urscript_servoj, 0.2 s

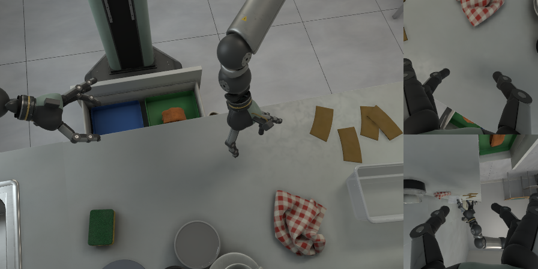R joints 76 61 -81 109 -40 26 -29, 533 -98 971, 9 84 -53, -99 10 0, 82, tips 0 -52 145, 23 102 129, 0 48 147, -23 102 129. L joints 113 38 -126 97 -65 -12 -94, 650 308 916, 40 23 -89, 49 -87 0, 84, tips 0 53 145, 23 -103 129, 0 -49 147, -23 -100 131. Torso joints 685. Base. Camera 927 49 1786, -34 14 -93, 21 98 7
servoj([1.3193, 1.0696, -1.4109, 1.8991, -0.6993, 0.4477, -0.5031]) # right
rq_move(90) # right
set_thumb([0.000, -0.052, 0.145]) # right
set_index([0.023, 0.102, 0.129]) # right
set_middle([0.000, 0.048, 0.147]) # right
set_ring([-0.023, 0.102, 0.129]) # right
servoj([1.9755, 0.6635, -2.1961, 1.6994, -1.1362, -0.2133, -1.6400]) # left
rq_move(84) # left
set_thumb([0.000, 0.053, 0.145]) # left
set_index([0.023, -0.103, 0.129]) # left
set_middle([0.000, -0.049, 0.147]) # left
set_ring([-0.023, -0.100, 0.131]) # left
set_torso([0.685])
set_base([0.000, 0.000, 0.0000])

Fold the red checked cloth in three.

servoj([1.3090, 1.0537, -1.4095, 1.8655, -0.6830, 0.4786, -0.5144]) # right
rq_move(106) # right
set_thumb([0.000, -0.054, 0.145]) # right
set_index([0.023, 0.103, 0.129]) # right
set_middle([0.000, 0.047, 0.147]) # right
set_ring([-0.023, 0.103, 0.129]) # right
servoj([1.9145, 0.6608, -2.1648, 1.5717, -1.0991, -0.2277, -1.7658]) # left
rq_move(110) # left
set_thumb([0.000, 0.049, 0.145]) # left
set_index([0.023, -0.101, 0.131]) # left
set_middle([0.000, -0.039, 0.147]) # left
set_ring([-0.023, -0.101, 0.130]) # left
set_base([0.000, 0.000, 0.0002])
